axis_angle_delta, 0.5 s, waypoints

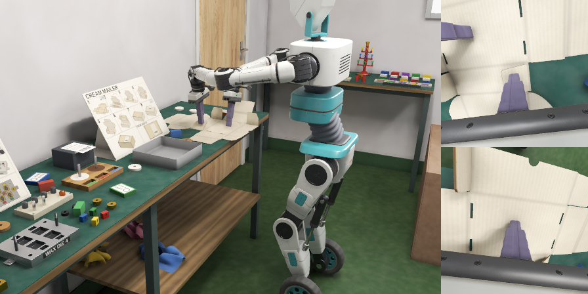R 489 -1 16, -1 26 -97, -4 97 26, 0. L 595 96 39, 0 -15 -99, -2 99 -15, 0. Base. Camera -543 1942 696, 46 -82 -34, -87 -49 1

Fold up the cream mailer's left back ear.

right position: 0.0 0.0 -0.8; rotation: -0.78 0.63 -0.03 0.2; gripper: 0.0
left position: -1.1 -0.2 0.6; rotation: -0.95 -0.28 -0.12 0.2
base: 0.0 0.0 0.0
